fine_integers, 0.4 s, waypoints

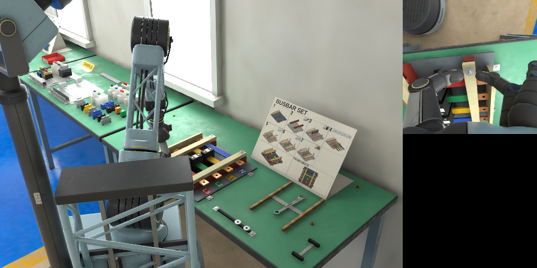R 675 -71 76, 0 0 -100, 91 41 0, 23, tips 0 -24 157, 30 123 158, 0 22 160, -30 123 158. Base. Camera -882 -93 1066, 86 -9 -49, -13 -99 -4
67506,-7114,7644,-17053,-26365,-42,2285,0,-2425,15742,3034,12309,15816,0,2189,16014,-3034,12343,15801,0,0,0

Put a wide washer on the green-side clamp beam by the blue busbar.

61815,-10586,10441,-21139,-23333,-198,2483,0,-2474,15760,3034,12393,15757,0,2212,16008,-3034,12459,15687,-3,0,3
